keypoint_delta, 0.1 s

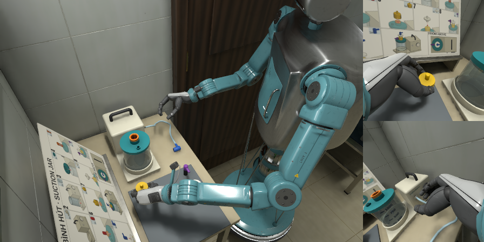R -66 767 815, -52 50 -69, -80 0 60, 30, tips 15 24 124, 21 70 125, 4 70 126. L -140 838 490, -37 67 64, 87 0 50, 25, tips 15 -17 124, 16 -72 125, 6 -44 68. Base. Camera 1687, 1 70 71, 100 -1 0

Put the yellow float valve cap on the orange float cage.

R500500500504500497497500503t500500500i500500500m500500500 L496450516486500493512500508t503468491i504532489m500500497 B500500500
